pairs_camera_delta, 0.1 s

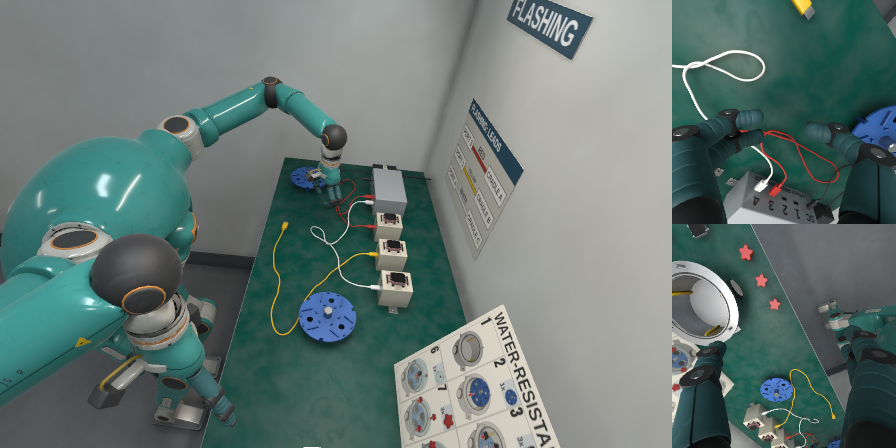R -205 221 468, -11 75 65, -88 -38 29, 126, tips 0 -75 146, 12 74 147, -12 74 147. L -40 -79 1133, -15 69 70, -54 -66 53, 40, tips 0 29 130, 12 -28 131, -12 -28 131. Base. Camera 769, 10 -75 -65

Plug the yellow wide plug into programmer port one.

R: position x=+0 y=+0 z=+0 rotation rx=+0.0 ry=+0.1 rz=-0.1 index index_x=+0 index_y=+0 index_z=+0 | L: position x=-27 y=+7 z=-13 rotation rx=+0.8 ry=-7.4 rz=-5.9 grip=+1 thumb thumb_x=+0 thumb_y=+0 thumb_z=+0 index index_x=+0 index_y=+0 index_z=+0 middle middle_x=+0 middle_y=+0 middle_z=+0
